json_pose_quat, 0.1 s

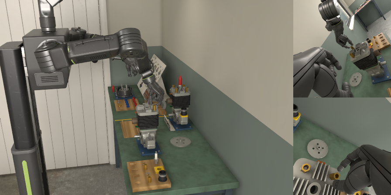R 516 -29 247, -22 8 -97, 91 -35 -23, 10, tips 11 23 105, 16 54 105, 6 37 55, -8 34 50, -18 33 44. L 447 228 314, 12 -29 -95, -35 88 -31, 18, tips 14 -18 90, 14 -60 91, 5 -36 62, -8 -34 55, -18 -32 50. Base. Camera 230 -1392 776, 17 93 -34, 98 -18 -2
{"right": {"position": [0.516, -0.029, 0.247], "rotation": [0.094, -0.818, -0.564, 0.067], "gripper": 0.010, "thumb": [0.011, 0.023, 0.105], "index": [0.016, 0.054, 0.105], "middle": [0.006, 0.037, 0.055], "ring": [-0.008, 0.034, 0.050], "little": [-0.018, 0.033, 0.044]}, "left": {"position": [0.447, 0.228, 0.314], "rotation": [0.031, -0.186, 0.970, -0.154], "gripper": 0.018, "thumb": [0.014, -0.018, 0.090], "index": [0.014, -0.060, 0.091], "middle": [0.005, -0.036, 0.062], "ring": [-0.008, -0.034, 0.055], "little": [-0.018, -0.032, 0.050]}, "base": [0.000, 0.000, 0.000]}

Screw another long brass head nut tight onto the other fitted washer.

{"right": {"position": [0.516, -0.028, 0.246], "rotation": [0.076, -0.625, -0.772, 0.091], "gripper": 0.012, "thumb": [0.011, 0.022, 0.104], "index": [0.014, 0.056, 0.105], "middle": [0.006, 0.037, 0.060], "ring": [-0.008, 0.034, 0.053], "little": [-0.018, 0.033, 0.047]}, "left": {"position": [0.447, 0.228, 0.313], "rotation": [0.031, -0.186, 0.970, -0.153], "middle": [0.005, -0.037, 0.062], "little": [-0.017, -0.033, 0.050]}}
